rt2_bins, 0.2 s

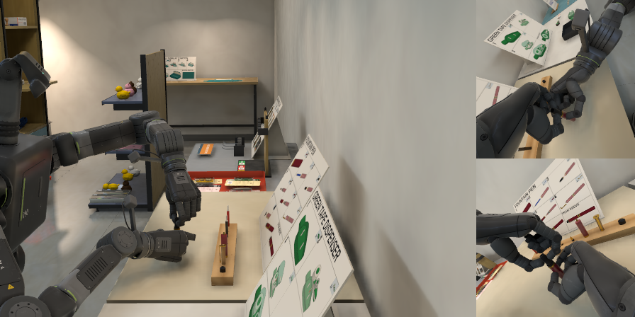R 472 27 50, 5 95 -29, 100 -7 -3, 2, tips 18 34 106, 18 58 107, 7 45 63, -10 43 56, -22 41 51. L 474 16 84, -2 -1 -100, -46 89 0, 2, tips 18 -34 107, 19 -59 108, 6 -43 74, -10 -40 66, -22 -39 59. Base. Camera 672 -1421 582, -3 98 -22, 100 3 -1

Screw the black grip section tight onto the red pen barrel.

0 128 128 128 128 128 128 255 128 128 128 128 128 128 128 128 128 128 128 128 128 128 128 128 128 128 128 128 122 248 128 129 127 128 130 128 128 128 128 128 128 128 128 128 128 128 128 128
